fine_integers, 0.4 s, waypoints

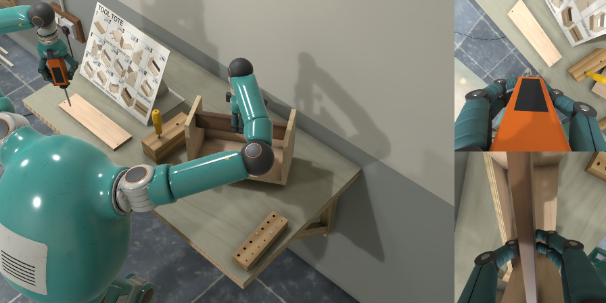R 493 -326 199, 0 0 -100, -97 -23 -1, 12, tips 0 -15 145, 12 14 147, -12 14 147. L 316 219 337, -1 -1 -100, 50 -87 0, 35, tips 0 26 144, 12 -26 146, -12 -26 146. Base. Camera -685 -941 1605, 57 32 -76, 46 -88 -3
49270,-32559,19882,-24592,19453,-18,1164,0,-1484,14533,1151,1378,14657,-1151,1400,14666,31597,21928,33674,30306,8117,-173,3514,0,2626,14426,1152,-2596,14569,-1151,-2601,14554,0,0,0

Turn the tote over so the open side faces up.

49414,-32515,20390,-19195,24722,-40,0,0,1902,12398,1151,-1322,13237,-1151,-1389,13258,31488,21982,33771,30300,8114,-166,1986,0,-983,12732,1151,255,13552,-1152,407,13391,-6,-12,-2
